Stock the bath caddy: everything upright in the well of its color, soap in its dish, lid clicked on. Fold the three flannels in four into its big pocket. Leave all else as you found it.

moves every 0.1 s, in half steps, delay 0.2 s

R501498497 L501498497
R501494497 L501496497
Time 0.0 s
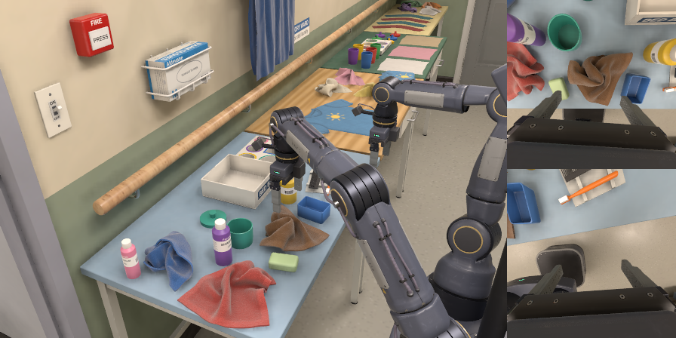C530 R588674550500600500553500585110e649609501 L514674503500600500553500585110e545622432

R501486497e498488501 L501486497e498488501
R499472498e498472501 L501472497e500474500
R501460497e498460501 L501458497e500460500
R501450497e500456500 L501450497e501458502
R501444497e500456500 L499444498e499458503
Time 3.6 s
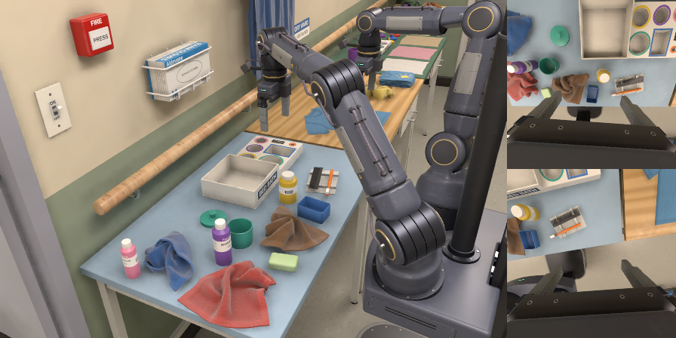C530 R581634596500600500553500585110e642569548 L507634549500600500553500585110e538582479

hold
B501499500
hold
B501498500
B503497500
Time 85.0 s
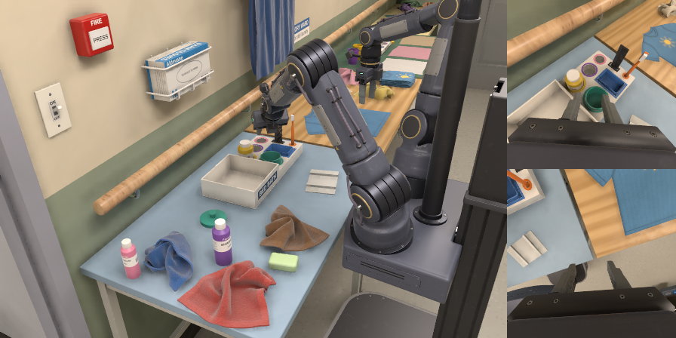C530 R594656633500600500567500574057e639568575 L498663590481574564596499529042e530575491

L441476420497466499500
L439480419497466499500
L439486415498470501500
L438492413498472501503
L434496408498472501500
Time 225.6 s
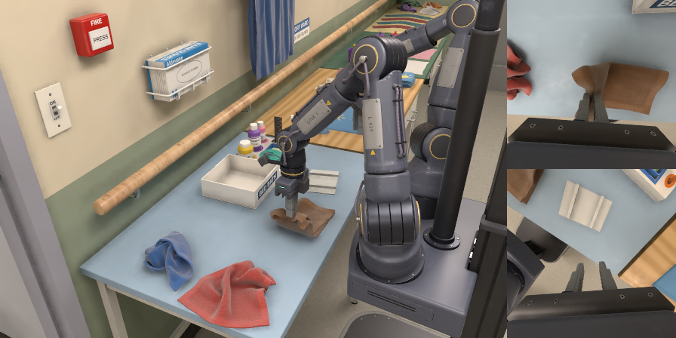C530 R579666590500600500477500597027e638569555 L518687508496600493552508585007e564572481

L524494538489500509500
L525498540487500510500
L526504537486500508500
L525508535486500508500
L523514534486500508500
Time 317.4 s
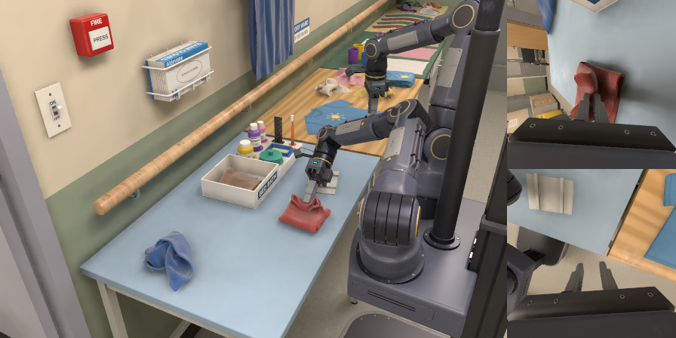C530 R594660610500600500503500600029e641570555 L531700534461560430530580552007e596627521

hold
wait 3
L500498500
hold
hold
hold
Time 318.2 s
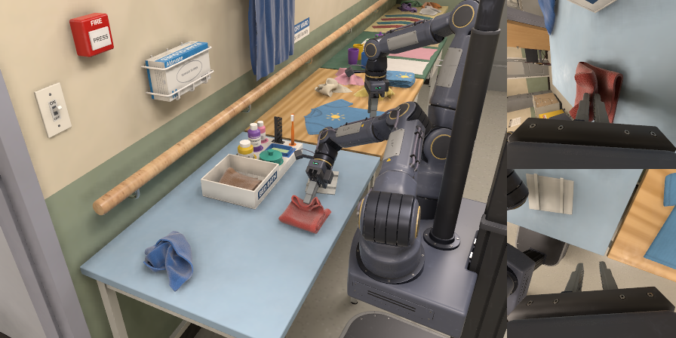C530 R594660610500600500503500600029e641570555 L531700535460559430529581551007e596628521

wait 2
L501498497500500500497
hold
L501496497500500500505
L499496498500500500503
L499496498500500500512
L501496497
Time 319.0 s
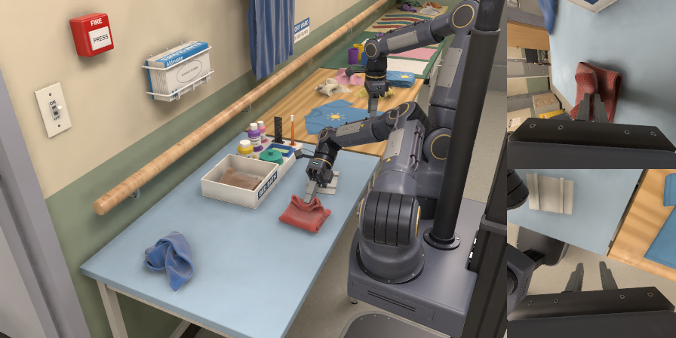C530 R594660610500600499503500600029e641570555 L531699535460559430529581551007e596627521

L501494497500500500519
L503492501
L504492505500500500518
L508492510
L510490513
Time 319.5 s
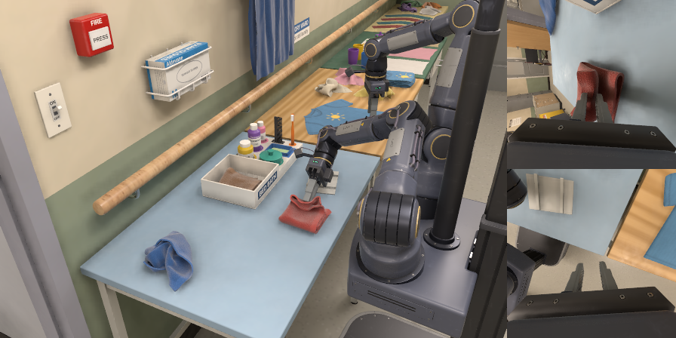C530 R594660610500600500503500600029e641570555 L531698535460559430529581551028e596627521

L514488518
L515488520
L515488520
L514488518504500498500
L512484514507500497500
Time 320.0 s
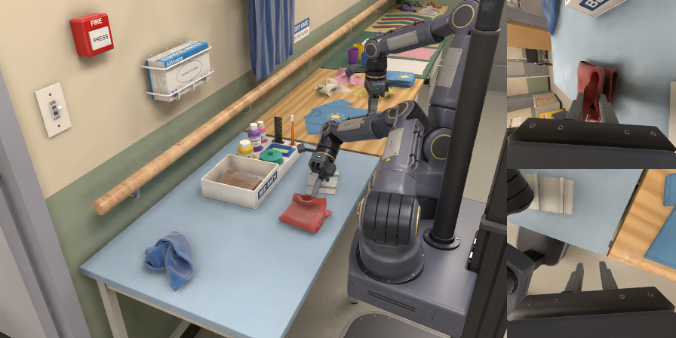C530 R594660610500600500503500600029e641570555 L534696540460559430529581551028e595627521

L508480510512502493500
L503478503519502488500
L502474499524502486500
L500470496528502484500
L500468496530502483500e503432466
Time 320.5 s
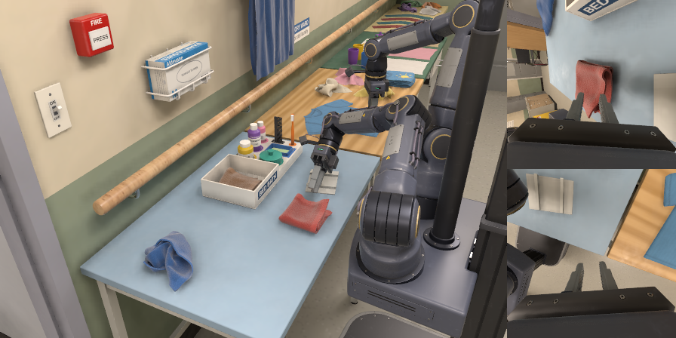C530 R594660610500600499503501600029e641570555 L536691543464568437535573559028e595618518

L500468496529502482500
L500470496529502482500
L500470496528502484500
L500474496523502488500
L501480497518502491500
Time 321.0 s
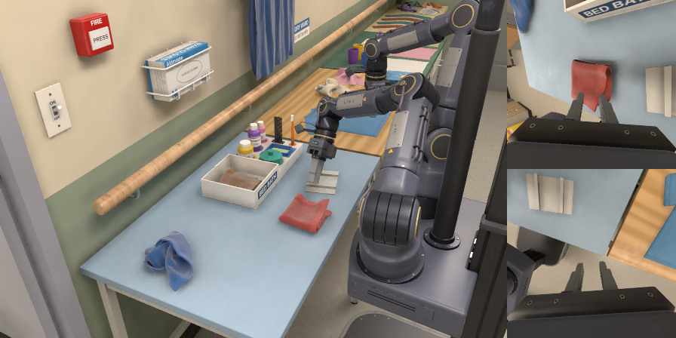C530 R594660610500600499503501600029e640570555 L536684542475587458545549574028e594600509

L499488498510502494500
L499492498
L500498496502500499500
L501498497
hold
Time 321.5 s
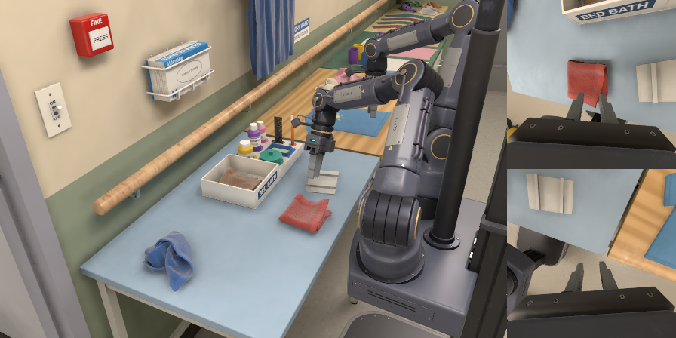C530 R594660610500600499503501600029e640570555 L536680542480593468549538578028e592594505

hold
hold
L494496490502500499500
L484492481504498498500
L469488467505496496500
L456484455507496495500e477470481
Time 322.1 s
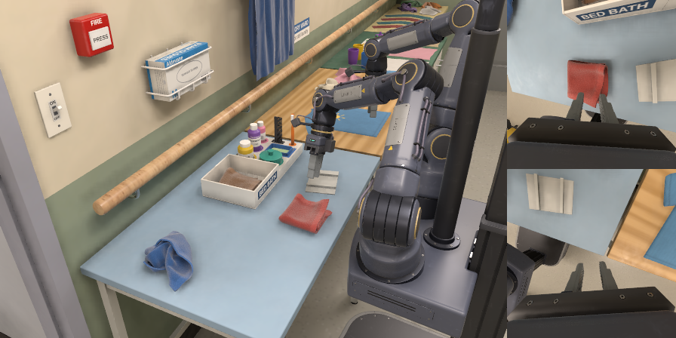C530 R594660610500600499503501600029e640570555 L535680541481593469549537579028e591593503

L443480441511496495500e471462471
R498498496 L437476435513496495500e461456464
R493500488502502499500 L433476432513496495500e454456462
R485502478502504499500 L433474432512494493500e450458462
R474506463502508499500 L433474430512494493500e447462461
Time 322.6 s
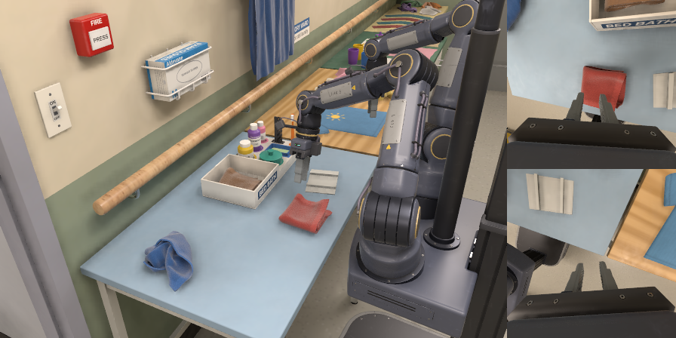C530 R594660610500600500503500600029e640570555 L522675529486596476548527583028e582583496

R462506449502510499503 L433476432513494495500
R451510434502512499500 L432482435511494495500
R444512421504514500500 L426486435509494496500
R440512421504516500500 L422494441507494497500
R440512421502516499500 L419498445507494497500
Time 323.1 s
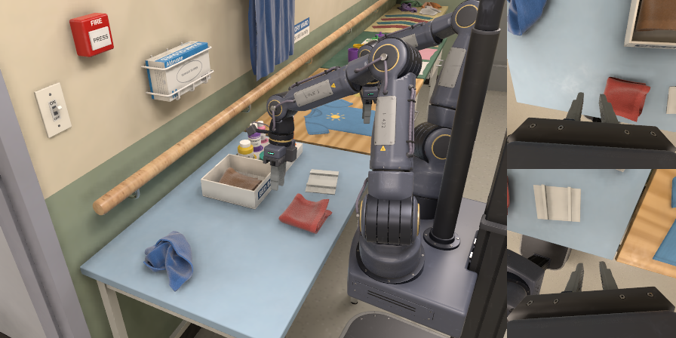C530 R585662598501600501511499599032e641570555 L504670511493599487544515588028e567574486

R439514419502516499500 L415504446506492498500e431504494
R441512418504514498503 L417506450506492498500e433510499
R441512420504514498500 L416506448506492498500e428512497
R442514422502516499500 L418506447506492498500e427512491
R440518421503516501500 L416508448506492498500e425518490
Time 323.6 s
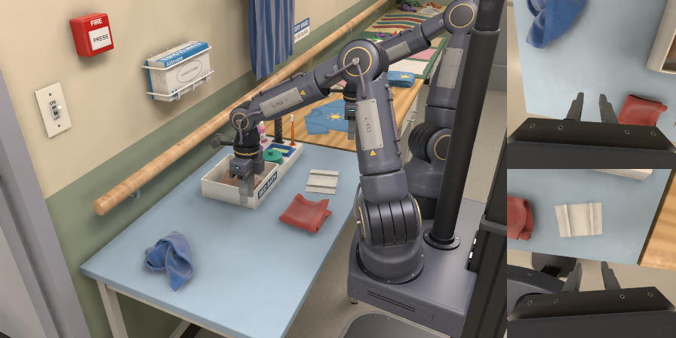C530 R568666577503600505525494597035e630568554 L482670498496600492539509592028e549575484

R439520419503514501500 L414508449506492498500e425522490
R443524424504512498500e418492458 L417506450506492498500e426526487
R443530424504510498503e412496449 L417506450506492498500e425530485
R444534426504510500500 L425506455506494500500e434530486
R446534427504510500500 L442504463504496500500
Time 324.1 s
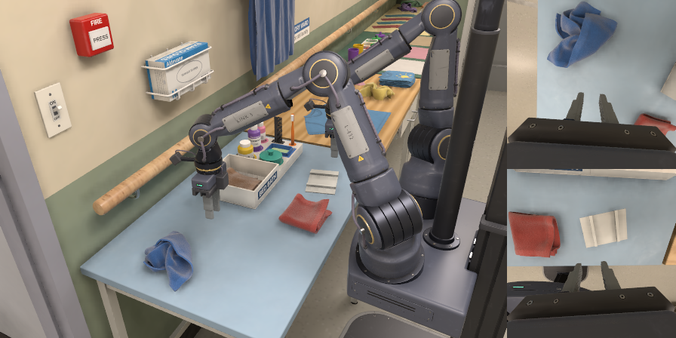C530 R553672557505600508537491593035e610566545 L460672485500600497532503595028e529581480

R446534425504510498500 L459502474502496499500
R444536426504510498500 L473502483502496499500
R445536429504508500500 L489500494
R446536427504508500500
R447534429503510501500
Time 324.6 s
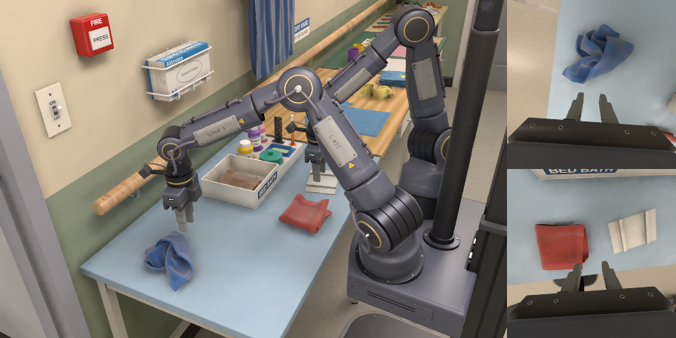C530 R538681538507599512545486588038e589569530 L447674477501600500529500596028e520586478

R448534431502510499500 L502498499
R457528442502508499500
R465524452502506499503
R478514468503504501500
R489508483
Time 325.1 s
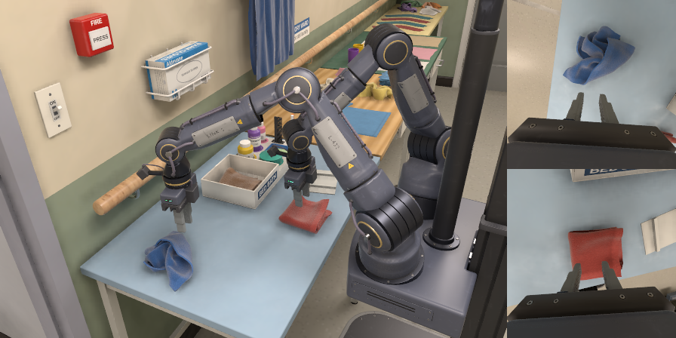C530 R525690521509599514551483584038e574578517 L447674477501600500529500596028e520586478

hold
hold
hold
hold
hold
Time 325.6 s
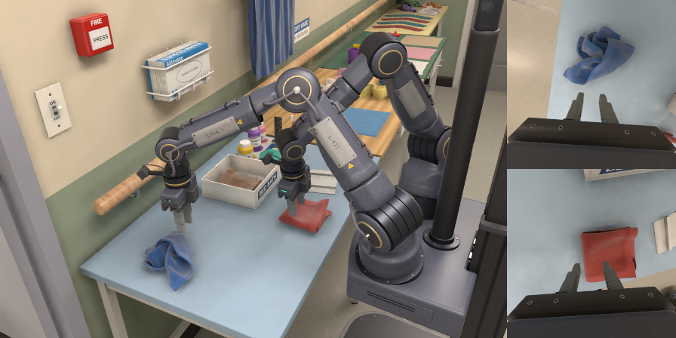C530 R522692518509598515552482583041e573579515 L447674477501600500529500596028e520586478

hold
hold
R503498503 L503496503
L504496505
R503500503
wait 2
R503504501
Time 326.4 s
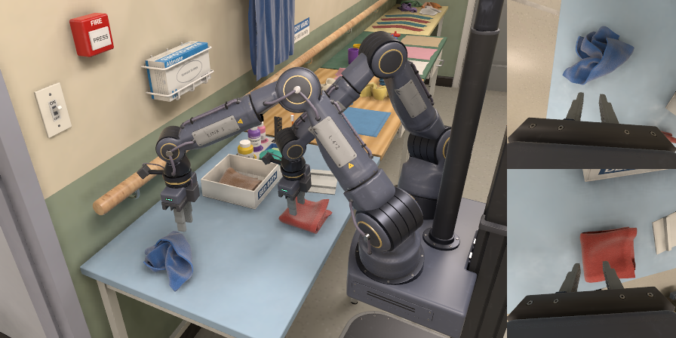C530 R522692518509598515552482583041e573579515 L447674478501600500529500596028e520586478

R503512501
R505524502
R507534501
R506540500
R504540500
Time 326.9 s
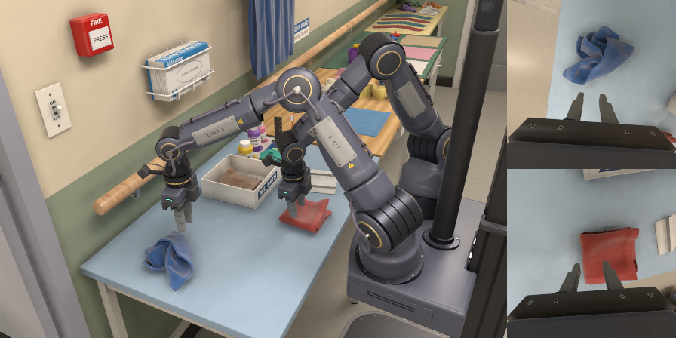C530 R523695518509598515552482583041e571581515 L447674478501600500529500596028e520586478

R504536500
R503528501
R503520501
R503514501
R503510501
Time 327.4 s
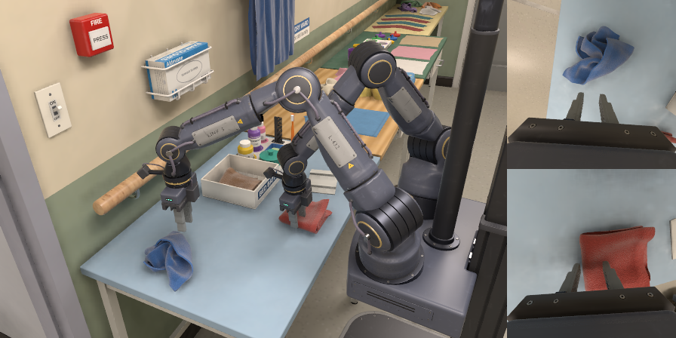C530 R523705518509598515552482583041e566585513 L447674478501600500529500596028e520585478

R503506501
hold
R503502501
hold
hold
R503500501500500500495
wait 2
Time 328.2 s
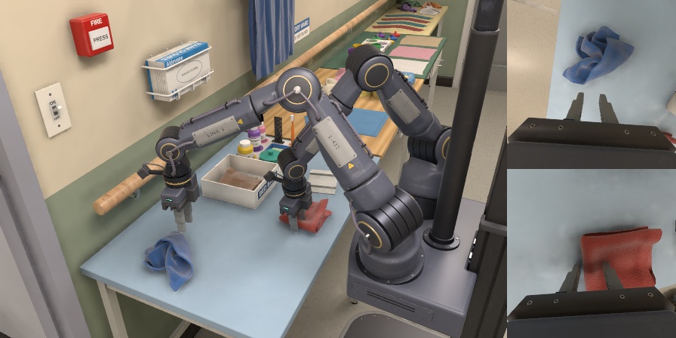C530 R523706518509598515552482583041e565586513 L447674478501600500529500596028e520586478

hold
R502502499498500501496
hold
hold
R502500499500500500496
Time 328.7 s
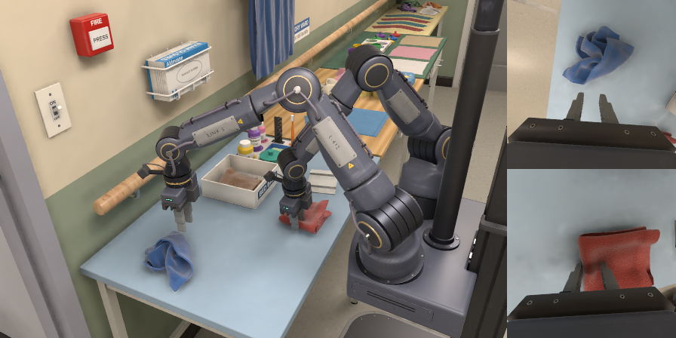C530 R523706519510598515552482583032e565586513 L447674478501600500529500596028e520586478

hold
R502502499498500501497
hold
R502502499498500501497
hold
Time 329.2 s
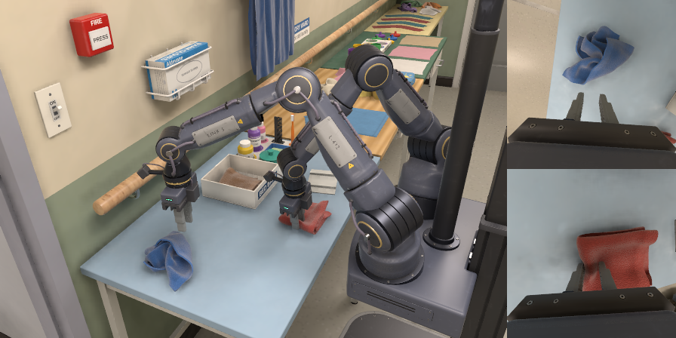C530 R523706519510598515552482583026e565586513 L447674478501600500529500596028e520586478

hold
hold
R502502499501498502496
hold
R503502501500500500500
hold
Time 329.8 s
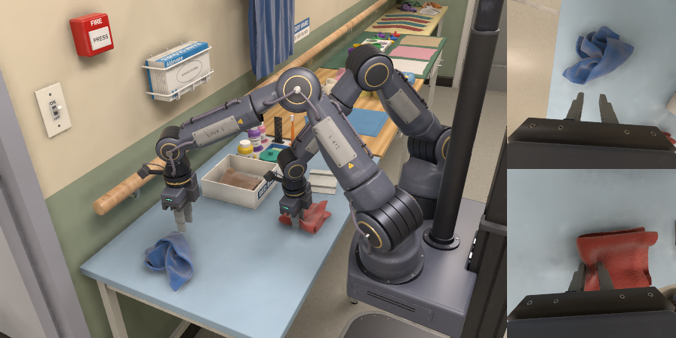C530 R523706518509598515552482584021e565586513 L447674478501600500529500596028e520586478

R503502501498500501495
hold
R503504501
hold
R503504501500500500495
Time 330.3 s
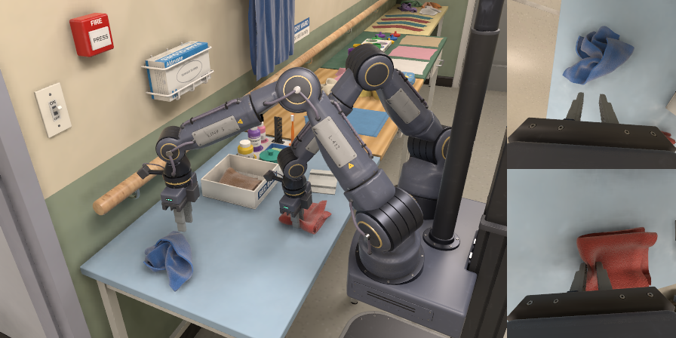C530 R523706518509599515552483584017e565586513 L447674478501600500529500596028e520586478

hold
hold
hold
R503504501500500500495
hold
hold
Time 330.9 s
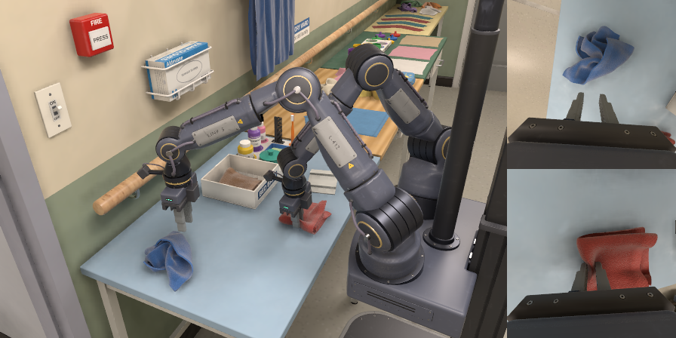C530 R523706518509599515552483584011e565586513 L447674478501600500529500596028e520586478

hold
R503506501500500500496
hold
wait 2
R504506500500500500495
hold
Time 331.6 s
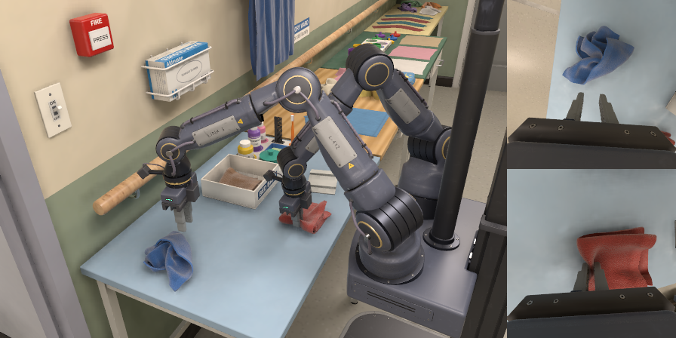C530 R523706518509598515552483583009e565586513 L447674478501600500529500596028e520586478

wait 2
R503504501
R503498501
R503490503
R505482502
R506472504
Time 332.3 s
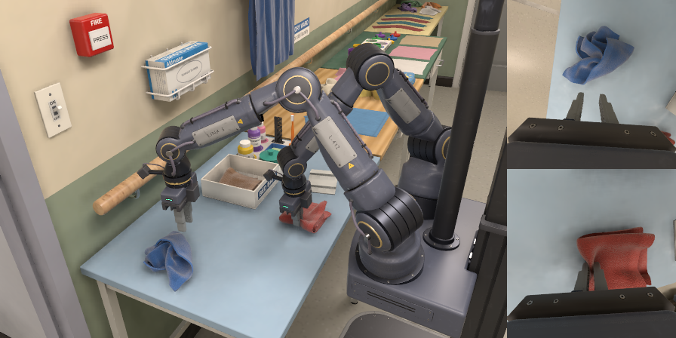C530 R523705519509598515552483583008e566585514 L447674478501600500529500596028e520586478

R505462507
R506456510
R508450514
R509446518
R510444520
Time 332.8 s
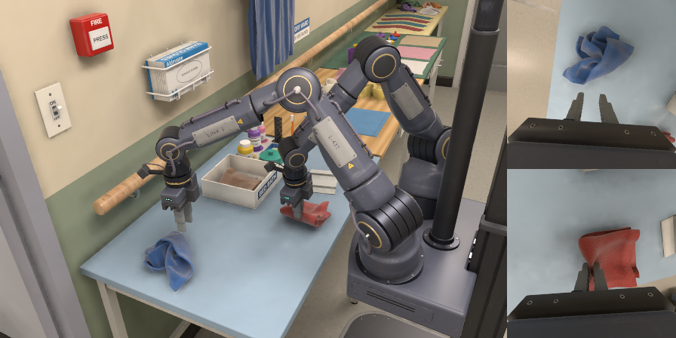C530 R524696520509599514552483584008e572580517 L447674478501600500529500596028e520585478

R512442519
R511442521
R510442524
R505444528502498499500e529484514
R498446533
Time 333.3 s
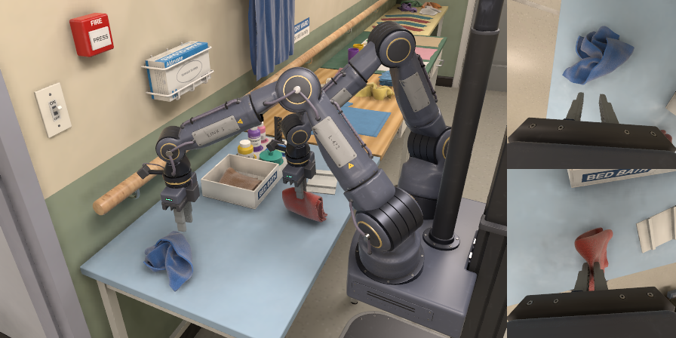C530 R526682525509599514552483583008e582573523 L447674478501600500529500596028e520586478

R493450540501496497500
R487452547503496497500
R484452550503496497500
R482452551504494498500
R483456548502494499500
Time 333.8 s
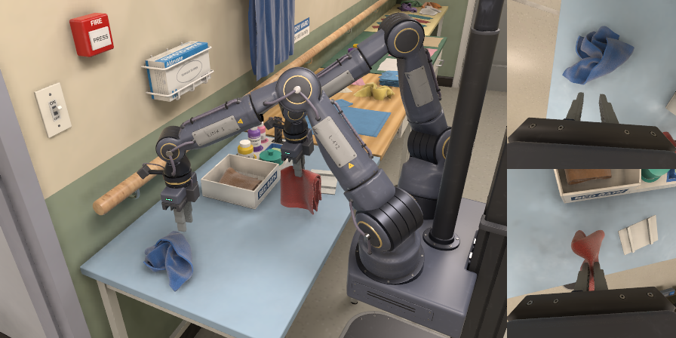C530 R524668535510598516550481585008e586571528 L447674478501600500529500596028e520586478

R484462541501496497500
R489470532501496497500
R493482520
R498490512
R500496504502498499500
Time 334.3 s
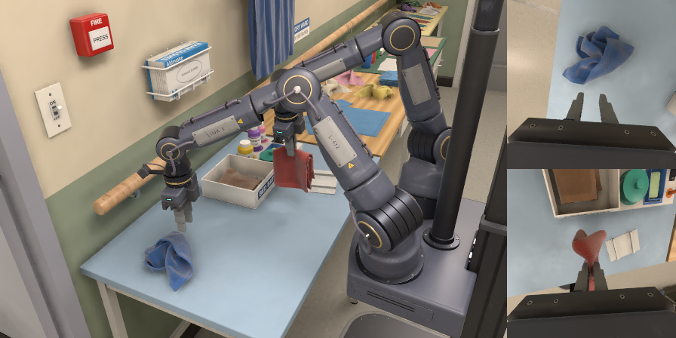C530 R520659546511598517546480586008e586571532 L447674478501600500529500596028e520585478

hold
R502498499
hold
hold
hold
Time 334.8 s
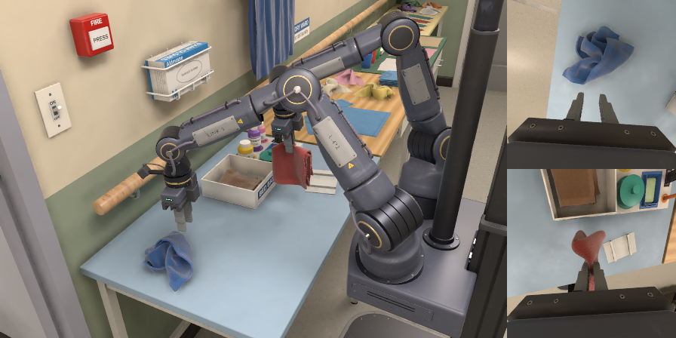C530 R519658547511598518546479587008e585571532 L447674478501600500529500596028e520585478

hold
hold
hold
hold
hold
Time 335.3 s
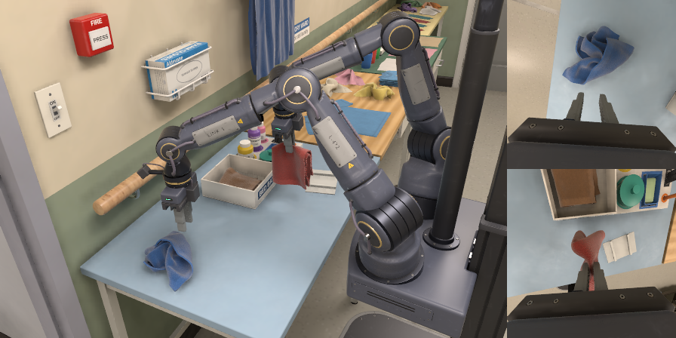C530 R519658547511598517546479587008e585571532 L447674478501600500529500596028e520585478

hold
hold
R501498502502504499500
R499496503502510499500
R495492504500518500500
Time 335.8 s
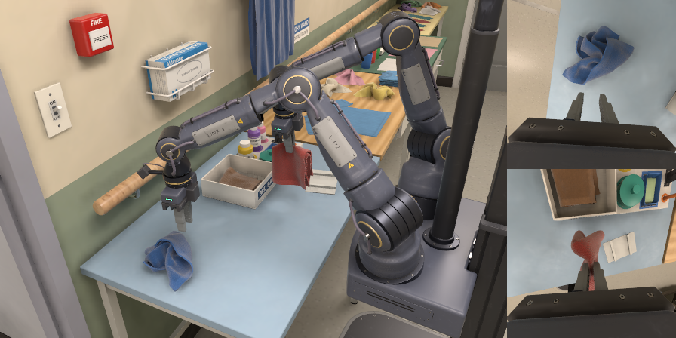C530 R519658547511598517546479586008e585571532 L447674478501600500529500596028e520585478

R492490507501524502500
R491488510503532501500
R489486511502538499500
R487484512500540500500
R486486512501542502500
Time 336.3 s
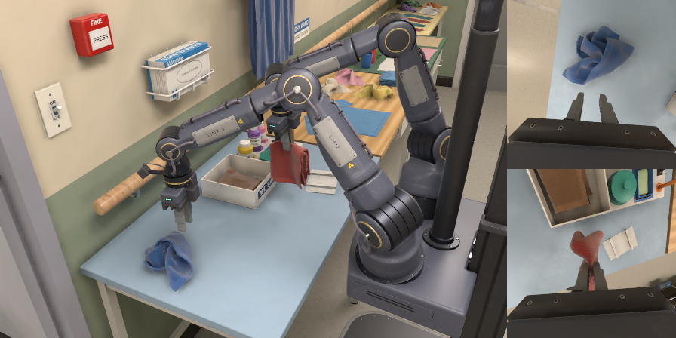C530 R517656548514598516563479575008e582573531 L447674478501600500529500596028e520585478

R487486510501540502500
R487486510501542502500
R487484512500542500500
R487484510500540500500
R487486510501540502500
